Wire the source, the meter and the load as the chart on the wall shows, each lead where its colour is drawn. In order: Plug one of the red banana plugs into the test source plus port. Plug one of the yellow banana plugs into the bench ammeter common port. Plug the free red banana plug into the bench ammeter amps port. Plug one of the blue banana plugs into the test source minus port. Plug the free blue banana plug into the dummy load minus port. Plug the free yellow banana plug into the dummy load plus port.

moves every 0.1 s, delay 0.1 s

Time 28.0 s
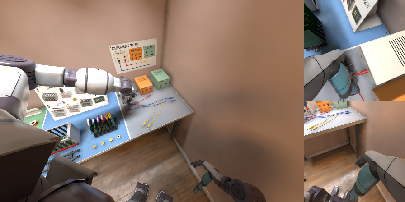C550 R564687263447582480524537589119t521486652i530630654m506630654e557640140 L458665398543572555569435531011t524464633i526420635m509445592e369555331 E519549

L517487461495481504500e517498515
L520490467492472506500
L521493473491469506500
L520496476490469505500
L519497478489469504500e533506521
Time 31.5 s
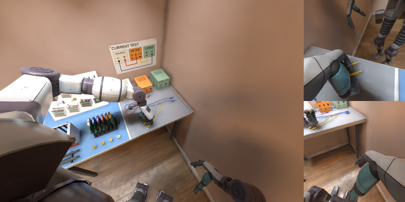C550 R564687263447582480524537589119t521486652i530630654m506630654e557640140 L484677348471596495410474535010t524463633i526421635m509446593e381571337 E519549

L501512499492500479500
L501510500496500487500
L501507500499500495500i500500501
L501505499t500497500i500503501
Lt500496500i500503501
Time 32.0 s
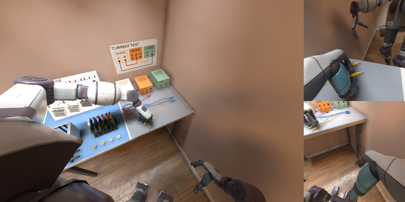C550 R564687263447582480525537589119t521486652i530630654m506630654e557640140 L487681348496599486407501536008t524463633i526423634m509446593e375577330 E519549

Lt500496500i500503501
Lt500496500i500504501
Lt500497500
Lt500497500i500505500
Lt500501500i500501500
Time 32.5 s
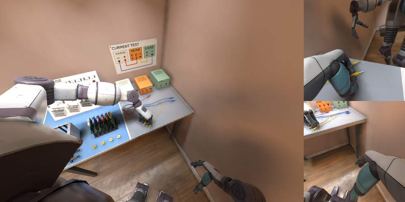C550 R564687263447582480525537589119t521486652i530630654m506630654e557640140 L486681347495599486407500536000t524458633i527429636m509446593e375577330 E519549

Lt500499499i500502499m500500499
Lt501496498i501504497m500501496
Lt501494498i501505497
Lt501495498m500500496
Lt501494498i501505498m500500496
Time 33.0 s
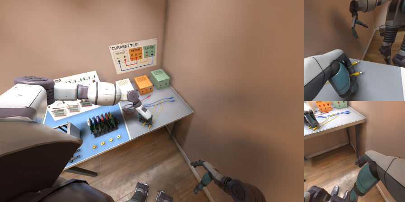C550 R564687263447582480525537589119t521486652i530630654m506630654e557640140 L486681347495599486407500536000t524457632i527431634m509446589e375577330 E519549

Lm500500496
Lm500500496
Li501505498m500500496
hold
L500498500m500500496
